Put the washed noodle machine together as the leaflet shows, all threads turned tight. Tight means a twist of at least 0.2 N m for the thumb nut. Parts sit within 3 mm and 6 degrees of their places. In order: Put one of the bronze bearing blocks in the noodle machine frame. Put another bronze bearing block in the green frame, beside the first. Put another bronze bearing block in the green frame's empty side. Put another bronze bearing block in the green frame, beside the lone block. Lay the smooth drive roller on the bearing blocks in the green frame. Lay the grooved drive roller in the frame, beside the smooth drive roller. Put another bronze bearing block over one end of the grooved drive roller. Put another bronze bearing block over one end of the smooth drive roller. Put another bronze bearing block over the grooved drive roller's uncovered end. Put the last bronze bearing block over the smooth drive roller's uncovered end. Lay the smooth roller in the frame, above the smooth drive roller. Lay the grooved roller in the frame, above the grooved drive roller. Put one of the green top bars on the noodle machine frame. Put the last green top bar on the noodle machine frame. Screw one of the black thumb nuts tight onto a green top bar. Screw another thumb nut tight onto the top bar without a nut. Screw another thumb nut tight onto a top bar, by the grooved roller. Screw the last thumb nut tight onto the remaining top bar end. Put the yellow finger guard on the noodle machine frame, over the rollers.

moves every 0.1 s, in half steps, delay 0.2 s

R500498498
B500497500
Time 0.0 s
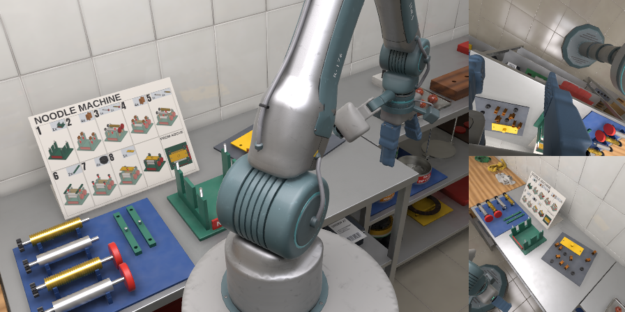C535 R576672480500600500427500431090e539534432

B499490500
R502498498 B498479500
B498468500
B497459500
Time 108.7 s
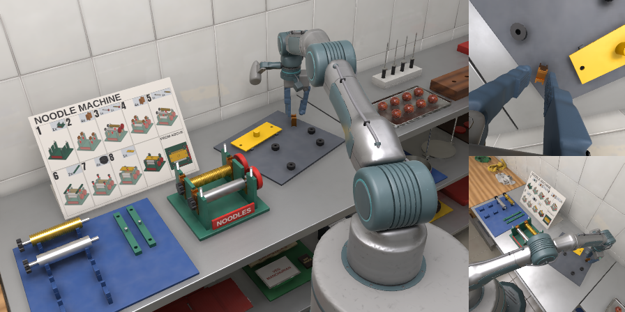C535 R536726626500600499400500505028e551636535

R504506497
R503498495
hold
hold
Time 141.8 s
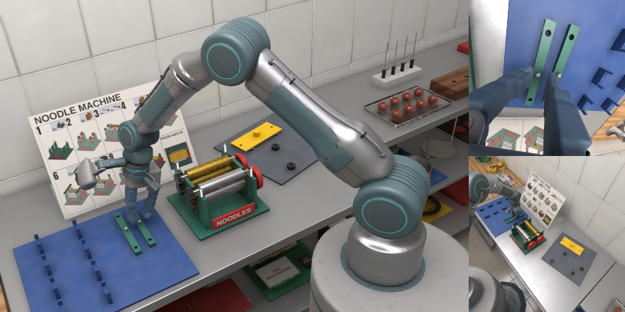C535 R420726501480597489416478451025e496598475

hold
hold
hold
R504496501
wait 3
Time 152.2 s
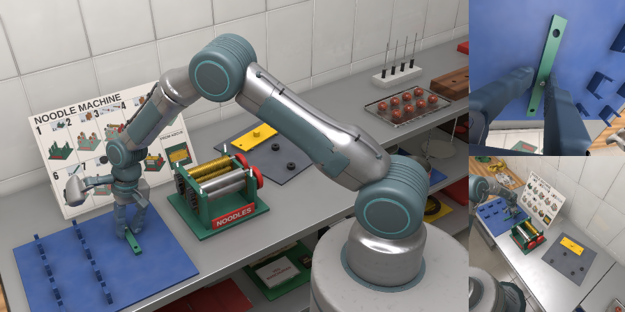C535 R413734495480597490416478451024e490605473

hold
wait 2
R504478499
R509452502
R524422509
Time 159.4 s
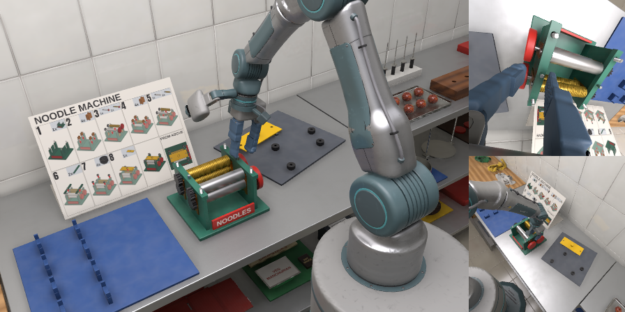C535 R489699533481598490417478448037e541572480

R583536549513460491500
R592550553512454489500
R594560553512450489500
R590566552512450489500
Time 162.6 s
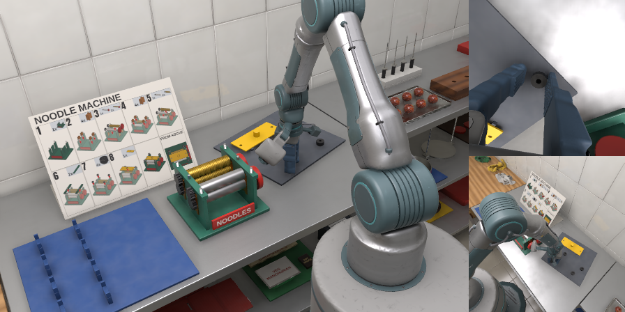C535 R529734558500600500471500404036e546590507

hold
hold
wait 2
R499476494500488500500
R495454487500472500500
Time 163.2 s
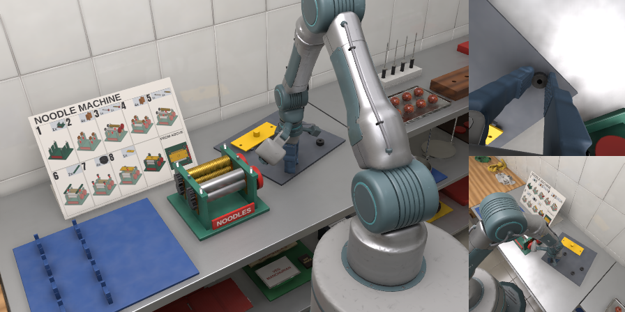C535 R529734558500600500471500404024e546590508

R484434471500442500500
R473426454500414500500
R469428445500402500500
R468436443500398498500
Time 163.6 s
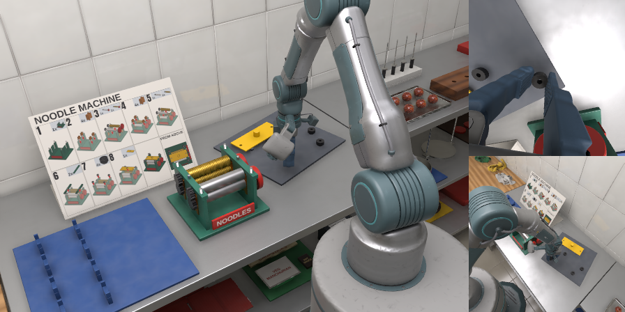C535 R528726556500600500494500400024e546584502

R466444443500398498500
R464448442500398500500
R466452440498398500500
R465452438498398498500
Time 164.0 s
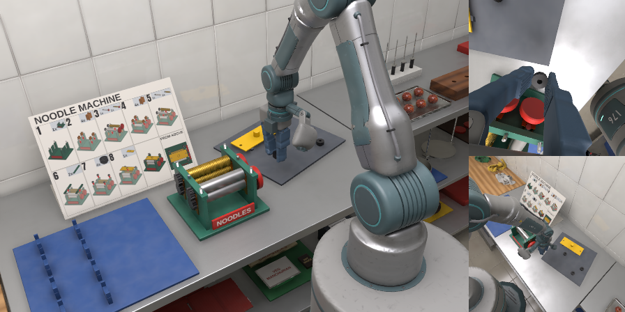C535 R520711543500600501572501430024e546574487

R461454436500398500500
R460456432500400500500
R462462434500414500500
R466470442498432500500
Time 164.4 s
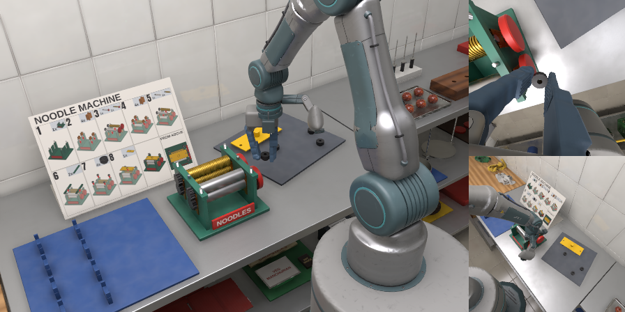C535 R511701529500600501600500500024e546568474

R473484456498456500500
R482498469498478500500
R493502483
hold
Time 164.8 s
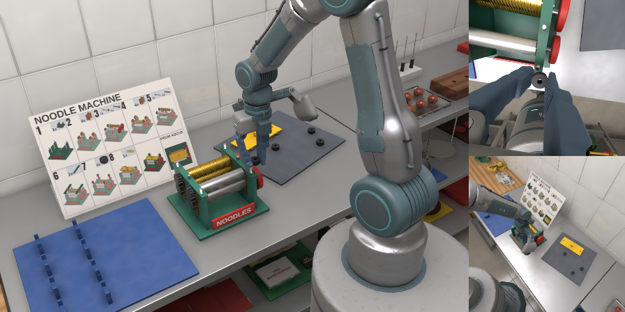C535 R505696518500600500590499543024e547565465

hold
hold
hold
hold
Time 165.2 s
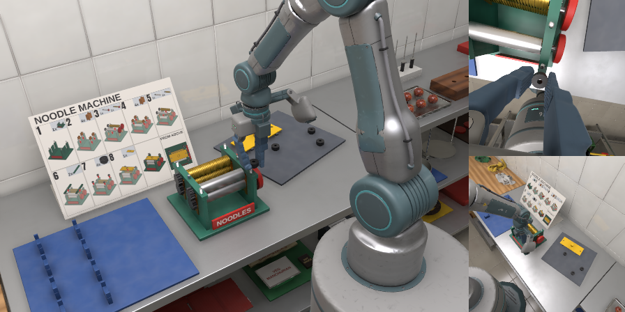C535 R504697517500600500590500544024e547565464

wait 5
R497504507
R493510514
R491512514
R496510509
R498506502502510502500
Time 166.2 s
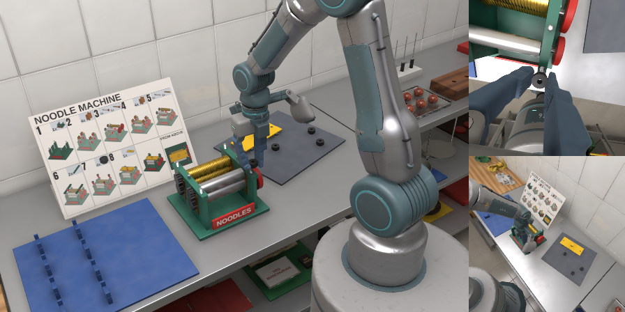C535 R503698519500600500590500544024e545566466

R502502498502520502500
R503502495500532500500
R503504493500542500500
R503504493500554500500
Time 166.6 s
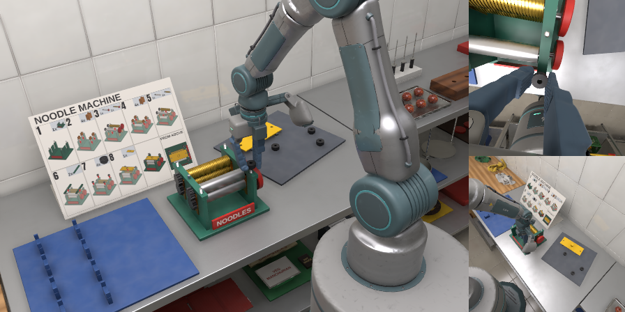C535 R502700520500600501593500537024e544566468

R502502491500560500500
R501500494498540500500
hold
hold
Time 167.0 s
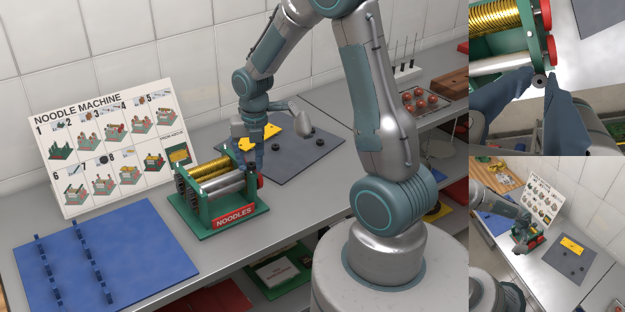C535 R503701519500600501600500500024e544566468

hold
R501502496502510500500
R501506496502524500500
R501506494500542502500
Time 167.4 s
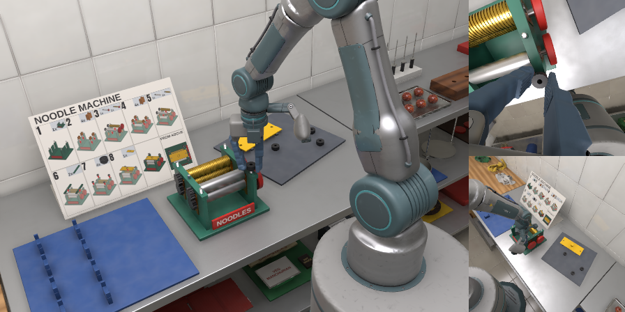C535 R503701519500600500600500494024e543567468

R500502492498562502500
R498502488498586500500
R496502489498606500500
R494502489498614502500
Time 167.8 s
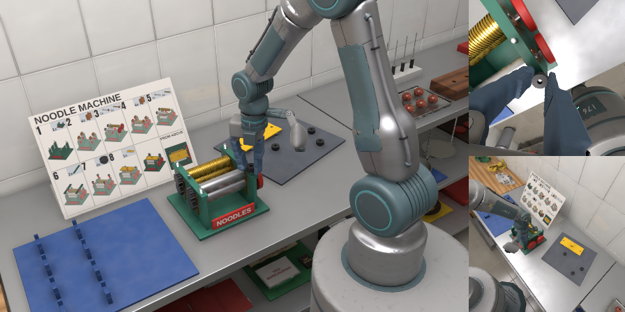C535 R502702518500600500593500463023e543567468

R492502489500616502500
R490502492500618502500
R491502494498618502500
R489502498498616502500
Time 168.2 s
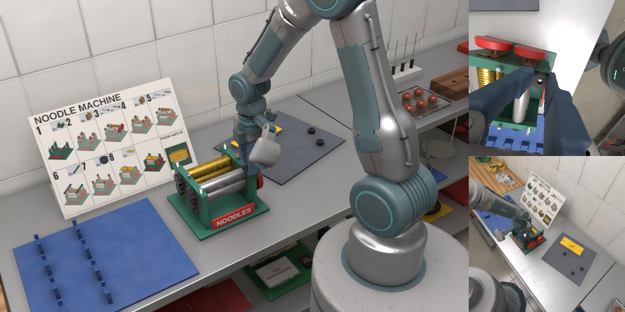C535 R501702516501600501536500407023e542567467

R490502500500616502500
R490502502500616502500
R493502505500616502500
R495502507500616502500
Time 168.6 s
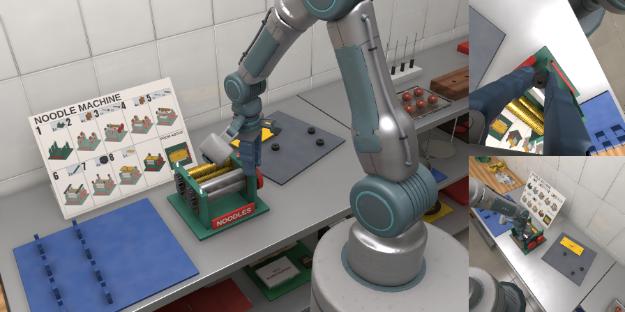C535 R498703516501600500451500413023e541567468

R496502509502618502500
R500502508502618502500
R502502510500616502500
R504502509500616500500
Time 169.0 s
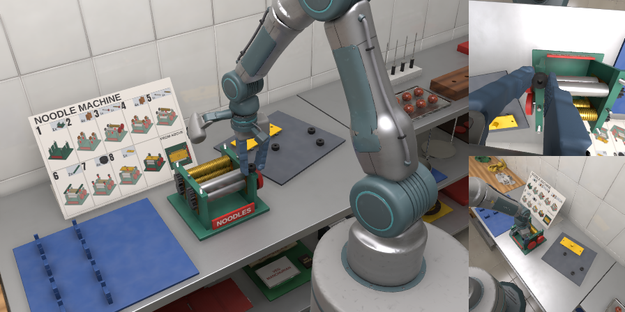C535 R497703518500600500402500481023e540568469

R506502509502616500500
R509500506502618500500
R511500506500618500500
R513500504500616500500
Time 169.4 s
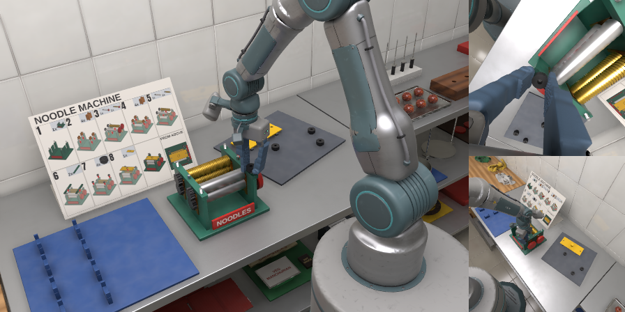C535 R497703520500600500422500563023e540568471

R513500502500616500500
R514500497500616500500
R513500495500608500500
R509500496500568500500
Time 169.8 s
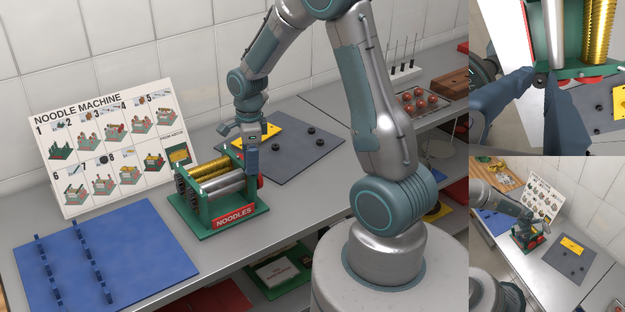C535 R499703522499600500499500600023e541568471

R504500497500524498500
hold
R502500498500500500500
hold
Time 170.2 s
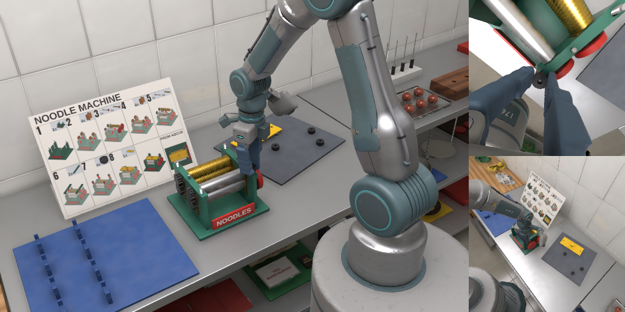C535 R501703521500600500549500587023e542568470

R502500498500500500511
hold
hold
hold
R500498498500492500500
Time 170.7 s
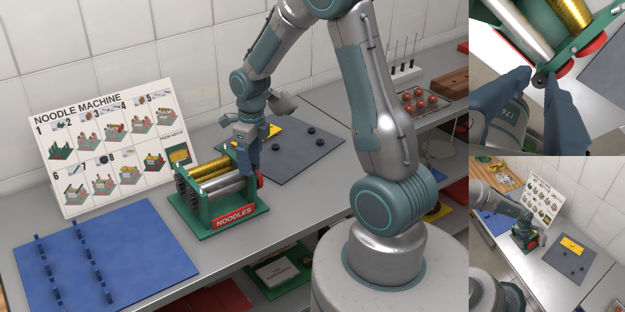C535 R501703521500600500549500587028e542568470

R498498502502454500500
R493498505504412499500
R489496504504392499500
R488496500504390499500
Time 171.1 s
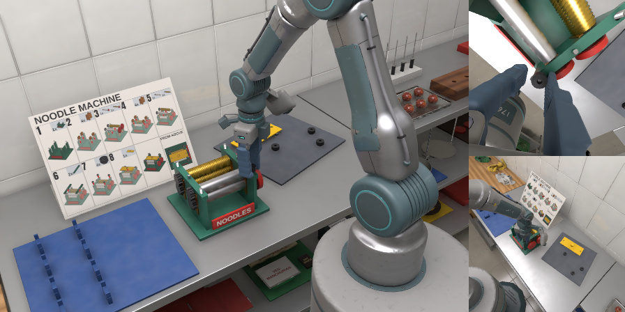C535 R501703522500600501536500593034e542568471

R487498494504390501500
R488498490505390503500
R490498490505390505500
R491498487503390505500
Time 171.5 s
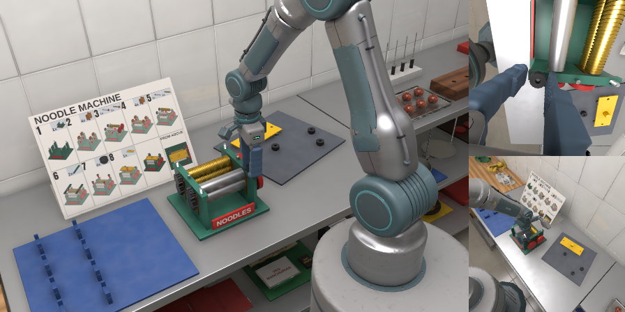C535 R498703522499600503457497590034e541568470

R493498487501390504500
R497496484501390504500
R501496484501390504500
R503498483501388504500
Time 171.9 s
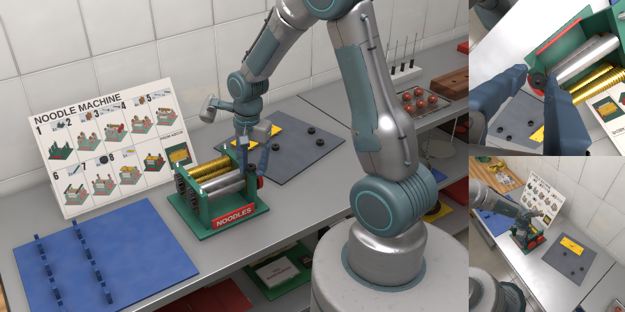C535 R496703520494600502405493529034e541568469

R507498484498388502500
R509498484498390500500
R512498487500390500500
R514498489500390498500
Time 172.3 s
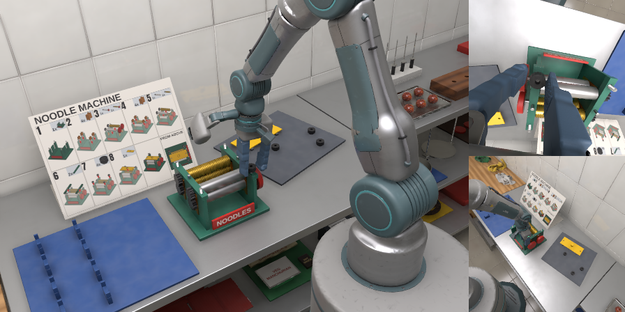C535 R496703516492600496415491449034e542567469

R515498493500390498500
R515498495500390500500
R518498498500390500500
R517498503500390500500
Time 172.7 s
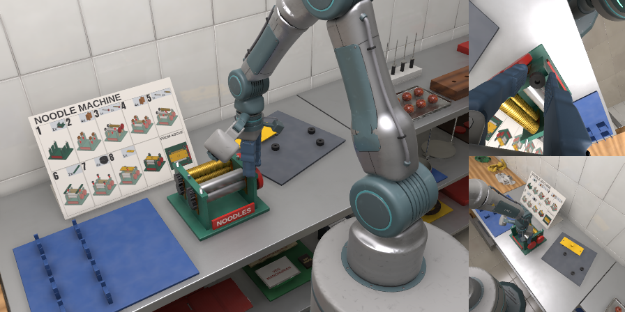C535 R499703515498600492480492402034e541568470

R515498505500390498500
R514498507502390498500
R512498510502390500500
R511498512500390500500
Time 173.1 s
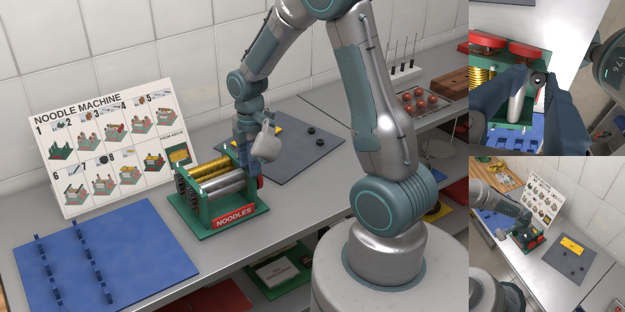C535 R502703515504600493559492419034e541568470

R507498513500390498500
R503498514502396500500
R498498509502422500500
R496498503502454500466
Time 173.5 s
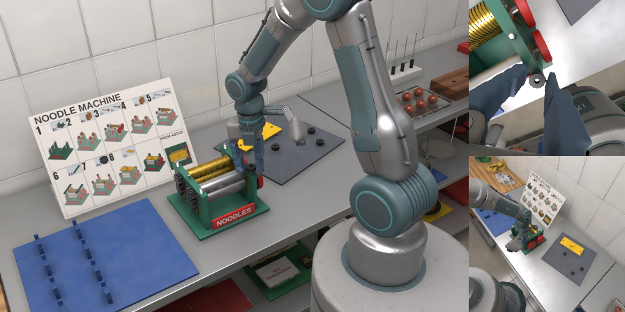C535 R504703518508600498599492489034e541568470

R496498501502480500500
hold
R502498500500500500500
R504496497500508500500
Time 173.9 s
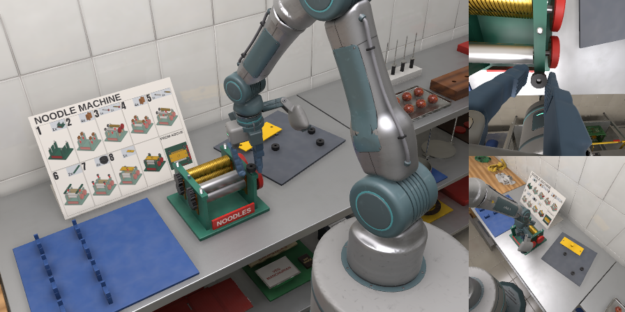C535 R503703519508600503595492529032e540568469

R503496493500548500500
R504498489500590500500
R501498485500610500500
R499498486500614500500
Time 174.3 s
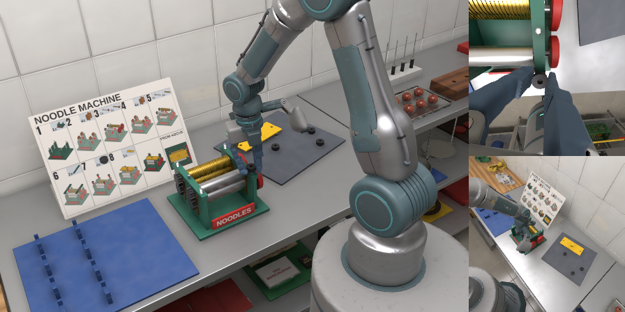C535 R503703519508600501598491516024e540568469

R497498486498614500500
R496498489498614500500
R492498489498614500500
R492498491498612502500
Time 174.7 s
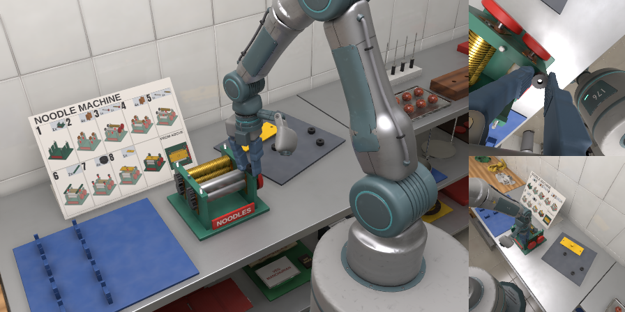C535 R502703517507600495578492437024e540568470

R491498494500612502500
R491498496498614500500
R490496500498614500500
R490498502498612500500
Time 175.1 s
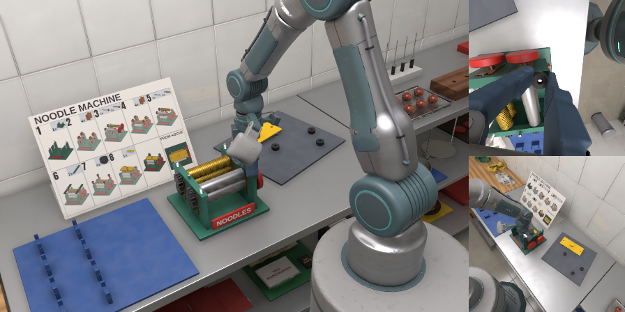C535 R500703515500600492504492400024e541568470

R493498504498612502500
R493498505498614502500
R495498507498614502500
R498498509500614502500
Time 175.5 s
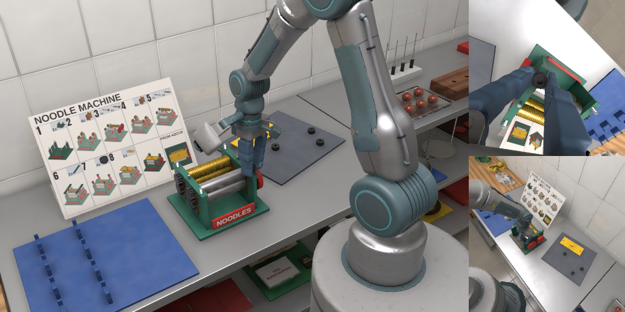C535 R497703516495600494436492424023e542568470

R500498508500614502500
R504498509500614502500
R506498509500612502500
R508498509500612502500
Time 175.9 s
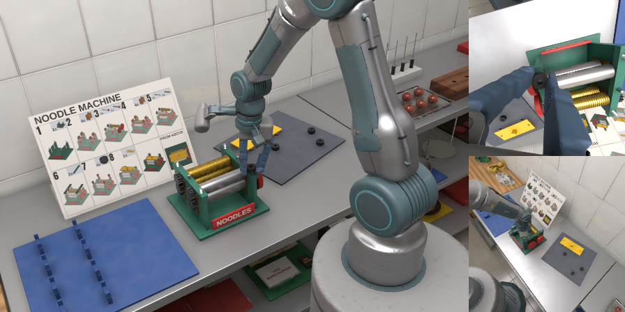C535 R496703519492600501401492509023e542567469

R509498506500614502500
R511496504502614502500
R513496502502612502500
R514496499502612502500
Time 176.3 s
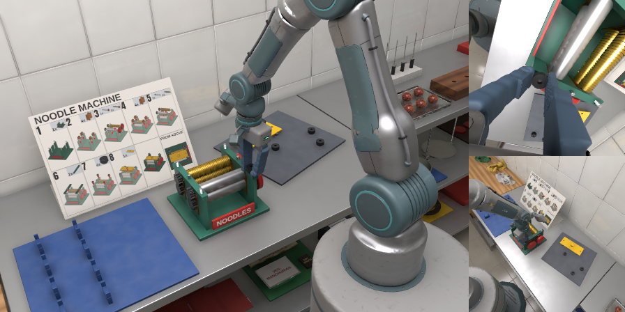C535 R498703521495600506441492580023e542567469

R514496497502614502500
R513496495502606500500
R509496496502566500500
hold
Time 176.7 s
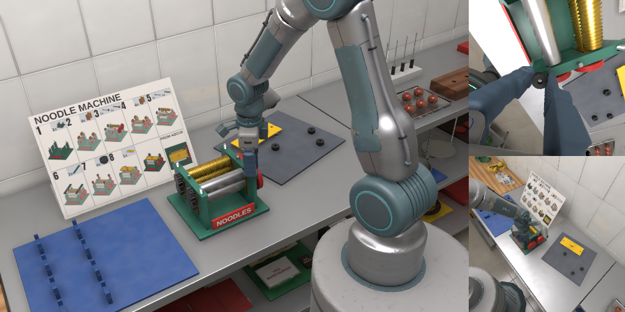C535 R500703522501600508521492597024e541567468

hold
R502496500502500500500
hold
hold
R502496500502500500511
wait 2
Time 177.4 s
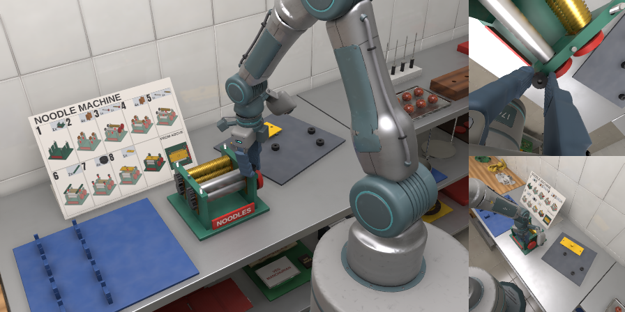C535 R501703521504600507549492587024e541567469

hold
R500498498500492500500
R496498503500454500500
R491498506500412500500
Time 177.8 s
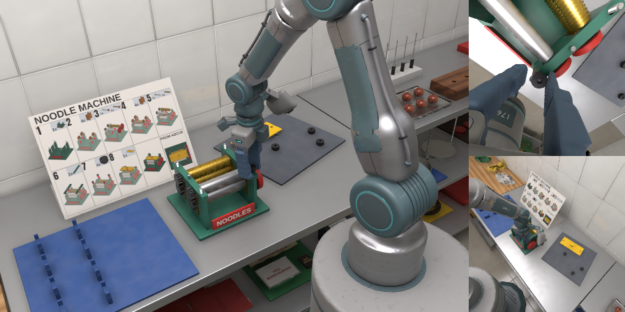C535 R501703522504600508548491587035e541567468

R488498502500392500500
R485498499502390500500
R487498494502390500500
R488498492500390500500
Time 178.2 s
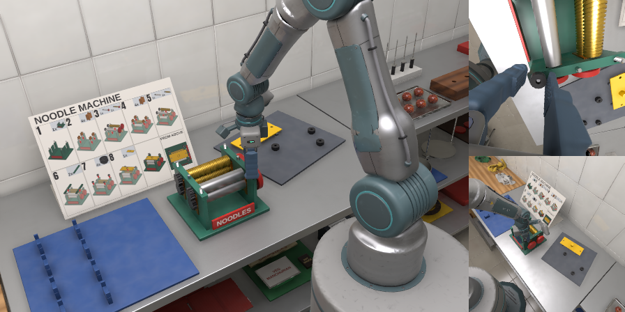C535 R500703523500600508496492600035e541567469

R490498490500390502500
R491498487500390502500
R495498485500390500500
R496498482500388500500
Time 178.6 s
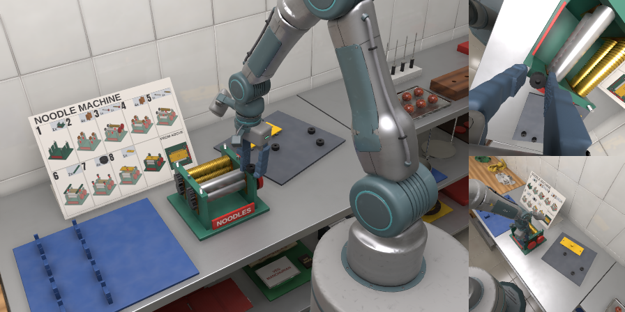C535 R496703521493600505418491557035e542567469

R498498482500388500500
R503496483500390500500
R507498484498390500500
R511498486498390500500
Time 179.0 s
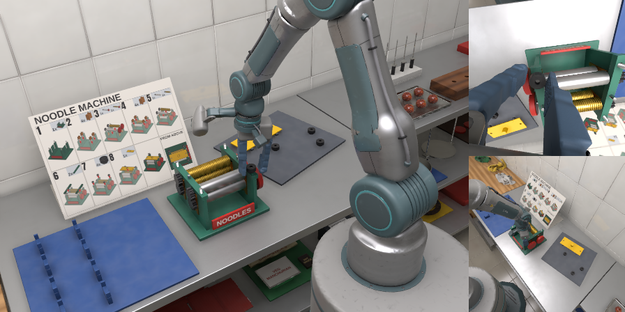C535 R496703518492600499403492477035e542567469

R512498487500390500500
R514498489500390500500
R515498493500388498500
R518498496500390498500
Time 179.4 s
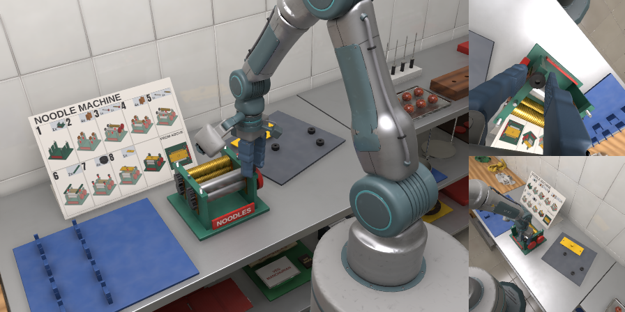C535 R497703515494600493442491419035e542568470

R516498499500390500500
R516498501500390500500
R515498505500390498500
R514498507502390498500
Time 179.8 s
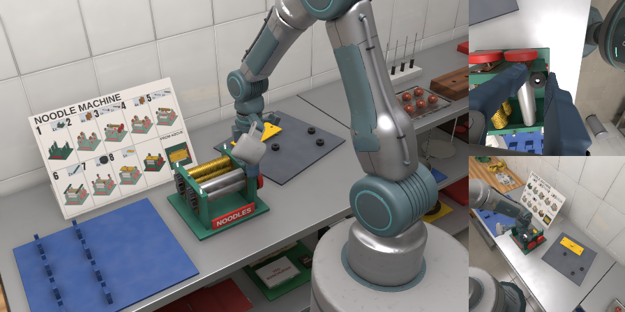C535 R501703515501600492521492403035e541568470

R512498510502390500500
R511498512500390500500
R507498513500390498500
R503498514502396500500
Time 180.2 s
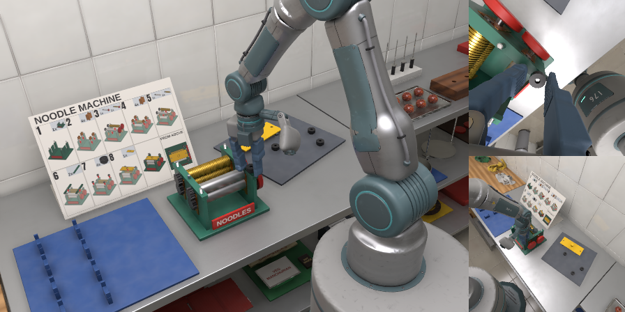C535 R503703517507600497591492460035e541568470

R498498509502422500500
R496498503502454500466
R496498501502480500500
hold
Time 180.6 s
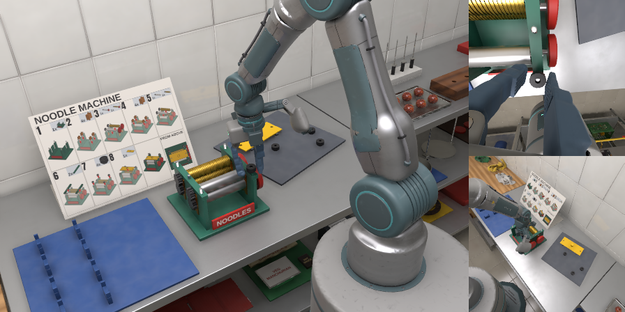C535 R504703519508600502597492525035e540568469

R502496500500500500500
hold
R504496499
R504496499500510500500
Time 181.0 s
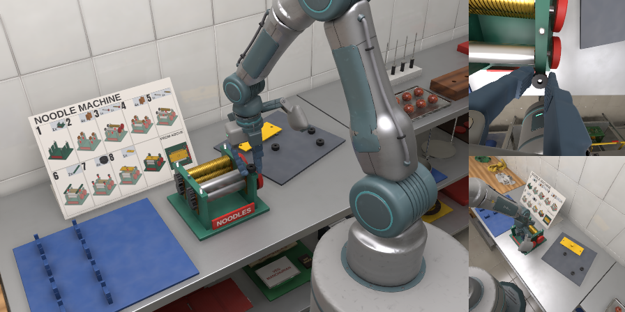C535 R503703519508600503595491530024e540568469

R503496493500548500500
R504496489500590500500
R501496485500610500500
R499496486500614500500
